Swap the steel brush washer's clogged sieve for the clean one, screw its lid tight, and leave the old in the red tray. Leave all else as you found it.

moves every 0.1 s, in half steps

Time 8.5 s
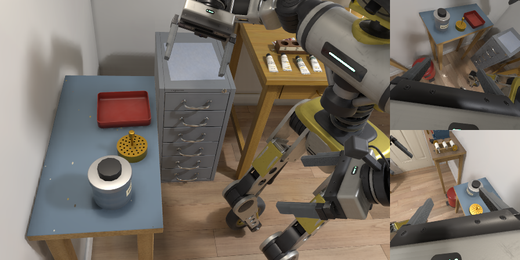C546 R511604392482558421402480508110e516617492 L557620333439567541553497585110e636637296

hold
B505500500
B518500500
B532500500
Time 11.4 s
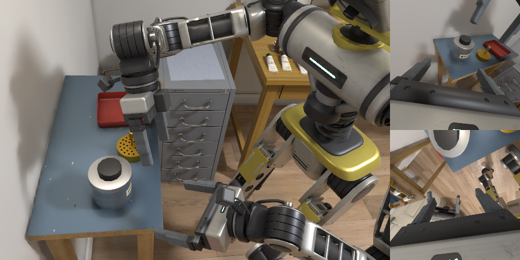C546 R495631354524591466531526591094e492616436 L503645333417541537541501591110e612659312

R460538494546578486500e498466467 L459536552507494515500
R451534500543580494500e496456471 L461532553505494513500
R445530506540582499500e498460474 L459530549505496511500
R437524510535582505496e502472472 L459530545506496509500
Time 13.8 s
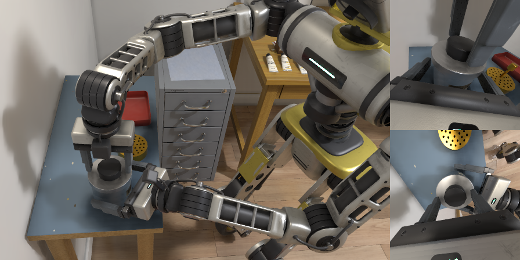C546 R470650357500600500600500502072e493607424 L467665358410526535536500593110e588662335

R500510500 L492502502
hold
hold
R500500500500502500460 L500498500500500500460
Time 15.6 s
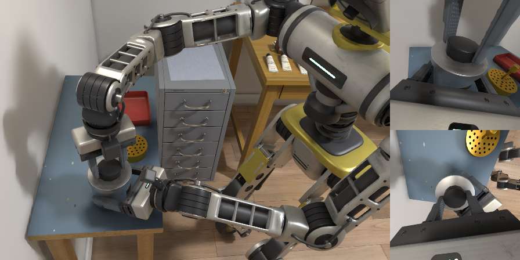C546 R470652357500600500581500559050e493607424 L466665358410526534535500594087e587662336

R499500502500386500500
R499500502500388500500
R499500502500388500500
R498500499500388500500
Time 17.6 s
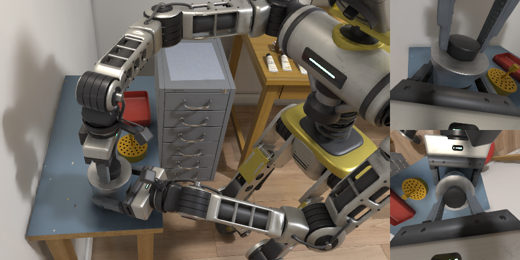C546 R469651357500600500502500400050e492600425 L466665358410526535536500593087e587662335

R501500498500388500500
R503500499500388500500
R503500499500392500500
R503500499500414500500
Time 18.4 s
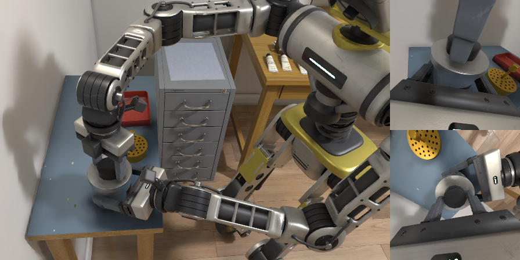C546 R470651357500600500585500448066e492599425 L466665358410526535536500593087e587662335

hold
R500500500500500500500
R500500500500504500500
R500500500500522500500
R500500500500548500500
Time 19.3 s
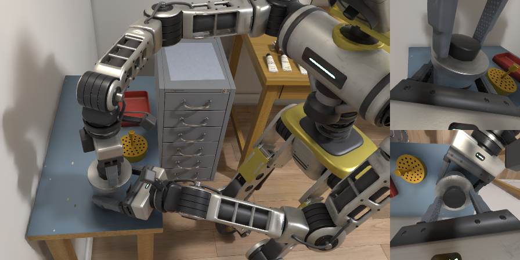C546 R470651357500600500528500404066e492600425 L466665358410526535536500593087e587662335

R500500500500614500500
R500500500498614499500
R500500500498614499500
R499500502500614500500
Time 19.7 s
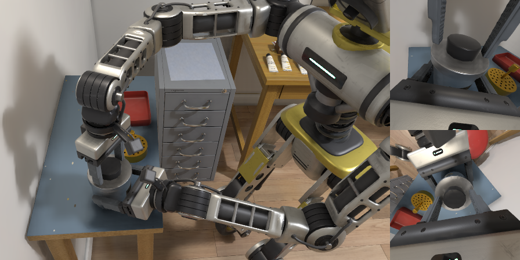C546 R470651357500600500447500415066e492600425 L466665358410526535536500593087e587662335

R500500500500614500500
R500500500500614500500e501510498
R500500500500614500500
R500500500500614500500
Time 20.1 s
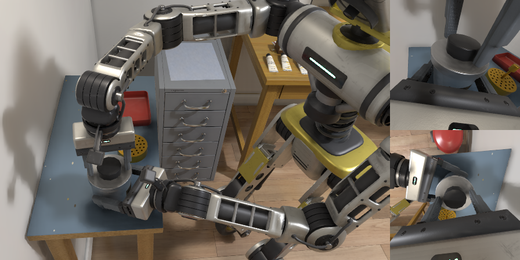C546 R470651357500600500404500472066e492602425 L466665358410526535536500593087e587661335

R500500500500614500500
R500500500500614500500
R500500500500614500500
R500500500500616500500
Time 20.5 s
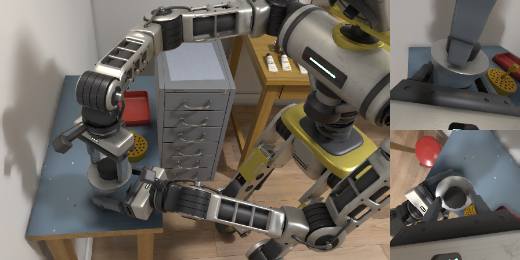C546 R470651357500600500421500562066e493602425 L466665358410526535536500593087e587661335

R500500500500616500500
R500500500500610500500
R500500500500588500500
R500500500500562500500
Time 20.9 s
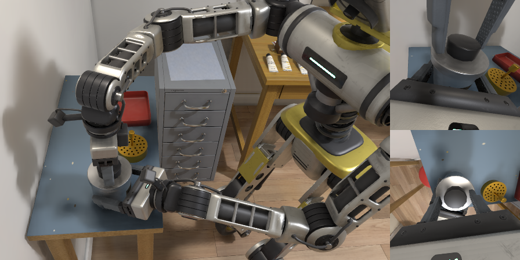C546 R469651357500600500486500599066e493603425 L466665358410526535536500593087e587661335

R500500500500534500500
R500502500500514500500
hold
hold
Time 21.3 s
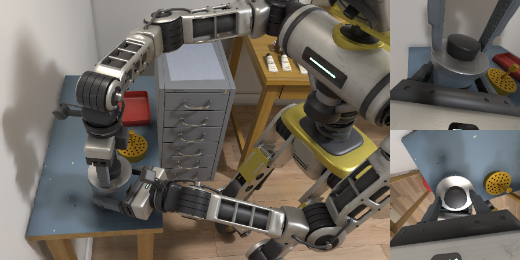C546 R469651357500600500502500600066e493604425 L466665358410526535536500593087e587661335

hold
R502500501500502500500
R504500501500504500460
R503500502500504500460
R502500501500502500460
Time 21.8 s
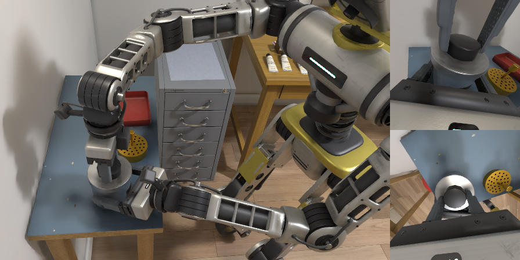C546 R470651357500600500504500600051e493604425 L466665358410526535536500593087e587661335

R500500500500500500490
R500500500500496500490
R500500500500480500490
R500500500500458500500
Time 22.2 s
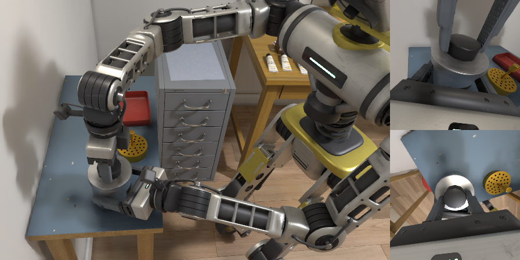C546 R470651357500600500499500600050e493604425 L466665358410526535536500593087e587661335

R500500500500428500500
R500500500500404500500
R501500498500394500500
R501500498500392500500
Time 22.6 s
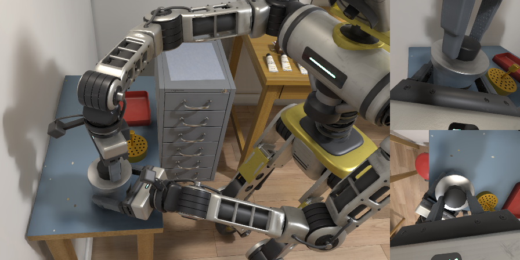C546 R470651357500600500448500585050e492603425 L466665358410526535536500593087e587661335

R501500498500392500500
R501500498500392500500 L499500502
R501500498500392500500
R501500498500390500500 L499500502500500500500
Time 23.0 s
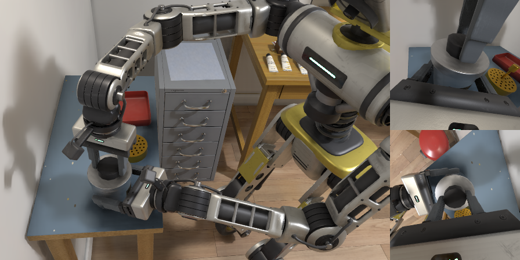C546 R470651357500600500401500514050e492601426 L466665358410526535536500593087e587661335

R502500497500390500500
R502500497500392500500
R502500497500392500500
R504500498498390499500
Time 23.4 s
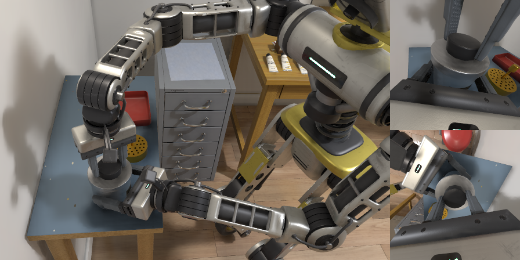C546 R470650357499600500421500439050e492600425 L466665358410526534536500593087e587662335

R504500498498390499500
R504500498500392500500
R504500498501392498500
R504498498501390498500
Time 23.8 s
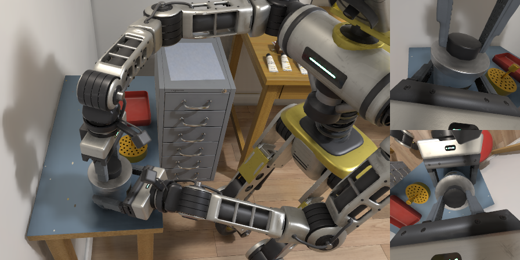C546 R470650357499600500488500401050e492599425 L466665358410526534536500593087e587662335

R504496498498390499500
R503492499498396499500
R503490499501418498500
R504490498501442498500
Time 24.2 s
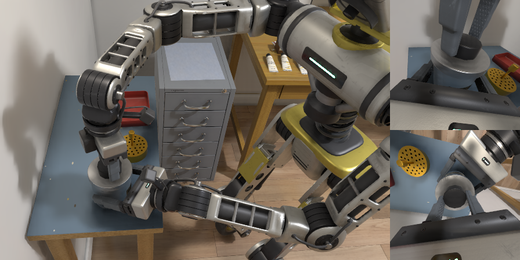C546 R470650357500600500557500418050e492599425 L466665359410526535536500593087e587662336

R503494499498468499500
R500498500500486500500
hold
R500500500500500500500
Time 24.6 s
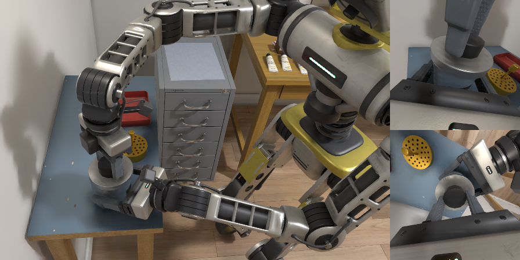C546 R470649357500600500569500427050e492598425 L466665358410526535536500593087e587661336

hold
hold
R499482502500506500500
R492468509500516500500
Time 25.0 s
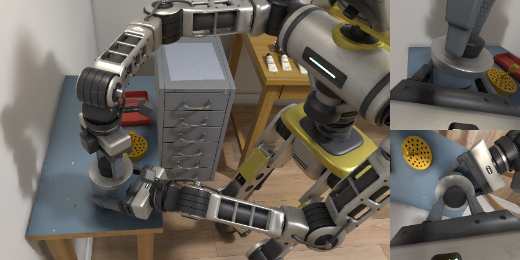C546 R470648357500600500567500426050e492598426 L466665358410526534536500593087e587661336

R468464532500542500500
R447474558500570500500
R436488570500588500500
R438508569500596500500
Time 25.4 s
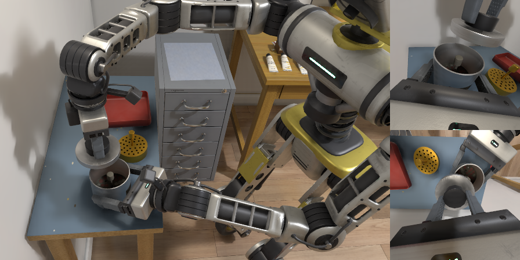C546 R462642366500600500536500407050e490595433 L466665358410526534536500593087e587661336

R448536557500598500500
R459560545500598500500
R471582531500596500500
R481594521500592500500
